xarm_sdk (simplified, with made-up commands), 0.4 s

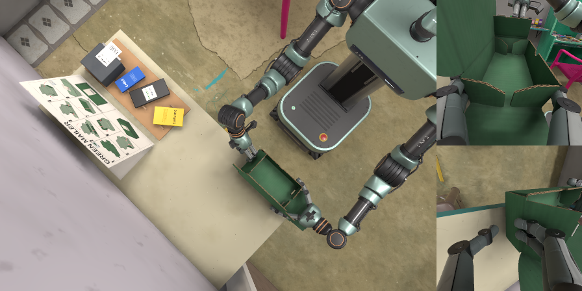R 613 -104 925, 11 50 -86, -9 87 49, 27, tips 0 -27 146, 12 16 144, -12 18 145. L 609 117 893, 4 -96 -28, -100 -6 5, 126, tips 0 74 145, 12 -73 147, -12 -71 147. Base. Camera 793 -78 2337, -9 -9 -99, -72 70 0
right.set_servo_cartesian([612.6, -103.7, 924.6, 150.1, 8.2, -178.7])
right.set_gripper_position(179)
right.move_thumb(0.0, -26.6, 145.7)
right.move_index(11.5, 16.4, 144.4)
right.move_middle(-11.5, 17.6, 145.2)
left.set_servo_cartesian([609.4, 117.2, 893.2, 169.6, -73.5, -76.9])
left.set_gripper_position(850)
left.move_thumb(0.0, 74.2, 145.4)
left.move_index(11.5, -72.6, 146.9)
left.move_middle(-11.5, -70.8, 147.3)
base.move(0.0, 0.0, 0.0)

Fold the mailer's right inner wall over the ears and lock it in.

right.set_servo_cartesian([611.5, -78.7, 905.3, 156.6, 6.8, -178.0])
right.set_gripper_position(413)
right.move_thumb(0.0, -26.1, 145.3)
right.move_index(11.5, 54.0, 148.9)
right.move_middle(-11.5, 50.3, 148.5)
left.set_servo_cartesian([608.5, 102.5, 895.6, 169.6, -73.8, -77.7])
left.set_gripper_position(788)
left.move_thumb(0.0, 60.1, 149.2)
left.move_index(11.5, -62.8, 149.9)
left.move_middle(-11.5, -61.6, 149.4)
base.move(0.1, 0.1, 0.0)
